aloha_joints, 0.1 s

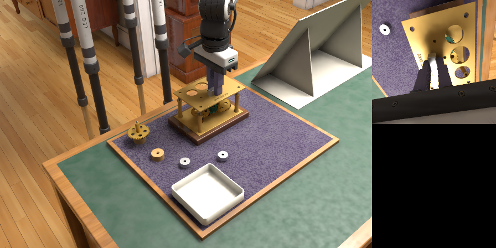R joints -45 95 87 100 85 92 30, 753 -46 131, 0 0 -100, -100 -8 0, 14. Torso joints 607. Base. Camera 1427 -560 697, -66 41 -63, 56 83 -4
[-0.788, 1.654, 1.522, 1.748, 1.481, 1.603, 0.526, 0.12, 0.607, 0.000, 0.000, 0.000]

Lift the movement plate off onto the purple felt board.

[-0.765, 1.701, 1.476, 1.657, 1.433, 1.652, 0.586, 0.00, 0.608, 0.000, 0.000, 0.000]
